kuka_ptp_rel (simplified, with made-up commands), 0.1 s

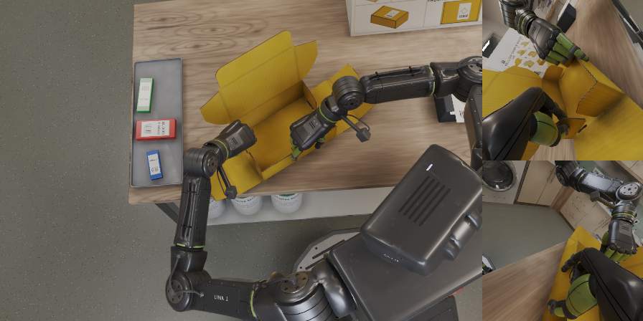R joints 66 35 -79 107 89 -54 -27, 386 6 911, -2 9 -100, -3 100 9, 37, tips 16 11 124, 16 82 126, 6 43 71, -10 41 65, -21 39 59. L joints 37 43 -36 104 79 -65 -57, 491 142 921, 36 -10 -93, -4 99 -13, 0, tips 13 -39 123, 17 -51 125, 6 -44 63, -10 -42 56, -22 -42 51. Torso joints 437. Base. Camera 9 262 2179, 33 -7 -94, -47 -88 -10

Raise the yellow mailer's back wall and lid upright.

R: GRIP(38.4)
L: PTP_REL {A1 -2.76, A2 1.14, A3 0.74, A4 2.37, A5 -1.65, A6 3.58, A7 -1.81}
